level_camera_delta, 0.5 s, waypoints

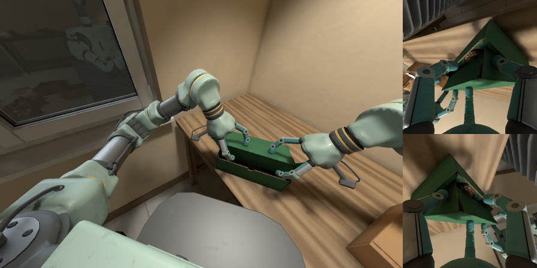R 254 369 238, -46 87 18, -89 -46 -4, 74, tips 0 -53 146, 31 18 146, -39 23 146. L 109 370 299, 45 87 -19, -60 45 66, 74, tips 0 55 146, 28 -17 146, -40 -25 146. Base. Camera 495, 0 70 71, 100 0 0

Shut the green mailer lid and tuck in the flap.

R512520491490481464506t500499500i504502500m498500500 L485519501517519533503t500501500i503499500m499501500 B500500500
